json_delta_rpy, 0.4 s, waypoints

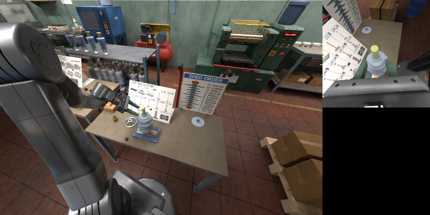R 218 -414 273, -61 -37 -70, -51 86 0, 52. Base. Head -62 45. Camera -131 -74 763, 33 -63 -71, -89 -46 0

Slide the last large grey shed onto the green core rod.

{"arm": {"position": {"x": -36.8, "y": -26.4, "z": 60.7}, "rotation": {"roll": 0.1, "pitch": -0.2, "yaw": -1.9}}}
